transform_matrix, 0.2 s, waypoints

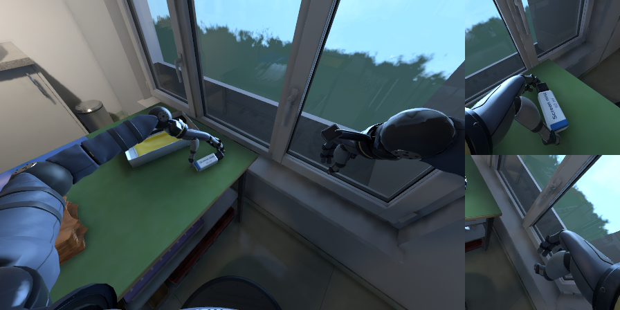R 460 -211 152, 0 0 -100, 100 0 0, 22, tips 15 28 124, 23 66 125, 6 66 126, -10 40 66, -22 39 59. L 553 166 24, -31 -28 -91, -67 74 0, 96, tips 16 22 118, 21 -115 119, 5 -113 122, -12 -107 121, -28 -103 103. Base. Camera 130 11 502, 68 10 -72, 14 -99 0
right matrix: 0.003 1.000 0.001 0.460 1.000 -0.003 0.003 -0.211 0.003 0.001 -1.000 0.152; gripper: 0.022; thumb: 0.015 0.028 0.124; index: 0.023 0.066 0.125; middle: 0.006 0.066 0.126; ring: -0.010 0.040 0.066; little: -0.022 0.039 0.059
left matrix: -0.673 -0.673 -0.309 0.553 -0.612 0.740 -0.280 0.166 0.417 0.001 -0.909 0.024; gripper: 0.096; thumb: 0.016 0.022 0.118; index: 0.021 -0.115 0.119; middle: 0.005 -0.113 0.122; ring: -0.012 -0.107 0.121; little: -0.028 -0.103 0.103
base: 0.000 0.000 0.000

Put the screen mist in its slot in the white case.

right matrix: 0.000 1.000 0.001 0.460 1.000 0.000 0.005 -0.211 0.005 0.001 -1.000 0.152; gripper: 0.023; thumb: 0.015 0.027 0.125; index: 0.024 0.066 0.125; little: -0.021 0.039 0.059
left matrix: -0.673 -0.672 -0.309 0.553 -0.612 0.740 -0.279 0.166 0.417 0.001 -0.909 0.025; thumb: 0.016 0.028 0.114; index: 0.021 -0.122 0.114; middle: 0.005 -0.121 0.116; ring: -0.012 -0.114 0.116; little: -0.028 -0.112 0.096
